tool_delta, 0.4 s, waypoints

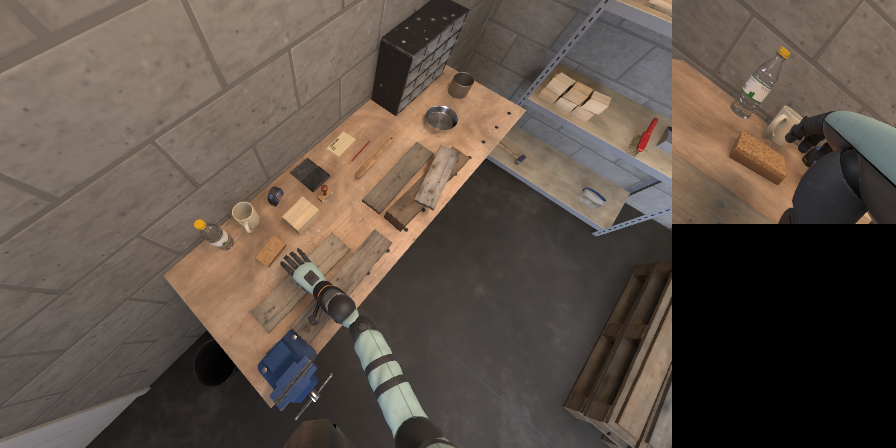R -129 866 149, -30 91 29, -67 -41 62, 96, tips 15 -22 118, 27 115 119, 5 116 120, -17 116 116, -42 111 97. Base. Camera 953, 0 93 36, 100 0 0

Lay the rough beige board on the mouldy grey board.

R505472549545505502500t500500500i500500500r500500500l500500500
